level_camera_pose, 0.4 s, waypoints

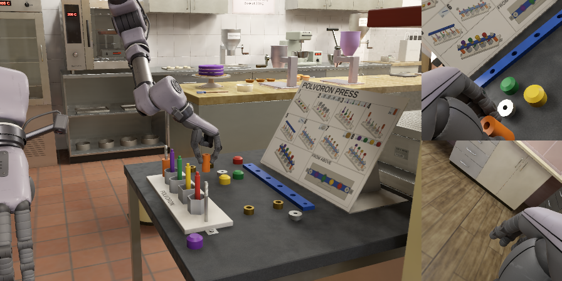R -246 273 466, 0 100 0, 36 0 -93, 96, tips 15 -12 123, 26 105 124, 5 106 125, -16 106 122, -40 102 103. L -14 344 1106, 0 100 0, -96 0 -28, 15, tips 15 -32 124, 22 -63 125, 5 -62 125, -11 -40 61, -27 -38 55. Base. Camera 397, 0 25 97, 100 0 0
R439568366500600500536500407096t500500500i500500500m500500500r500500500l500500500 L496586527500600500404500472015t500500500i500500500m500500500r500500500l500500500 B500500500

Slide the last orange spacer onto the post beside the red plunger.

L497571511500600500402500480000t502481494i499512496m500509496r500499497l500499498
